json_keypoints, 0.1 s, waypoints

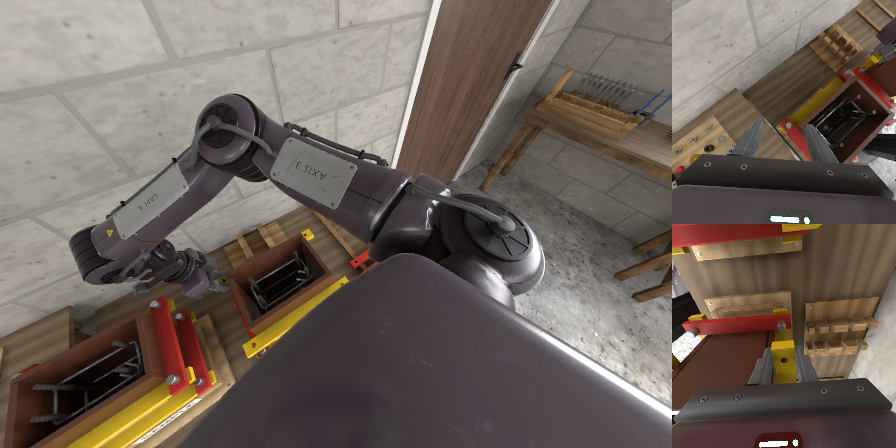R 493 -41 228, -7 -26 -96, 97 -25 0, 30. L 626 369 415, 25 -43 -87, -87 -50 0, 60. Base. Camera 105 -54 809, 38 -46 -80, -77 -64 1
{"right": {"points": [501.2, -9.7, 343.5, 468.8, -35.3, 228.1, 516.8, -47.7, 228.1]}, "left": {"points": [596.6, 420.6, 519.1, 591.4, 349.1, 414.8, 661.0, 389.3, 414.8]}, "base": [0.0, 0.0, 0.000]}

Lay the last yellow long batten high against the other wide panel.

{"right": {"points": [495.6, -9.1, 339.9, 478.5, -38.0, 224.3, 497.9, -43.0, 224.4]}, "left": {"points": [596.9, 419.9, 519.1, 591.7, 348.5, 414.8, 661.4, 388.7, 414.8]}, "base": [-0.1, -0.2, 0.000]}
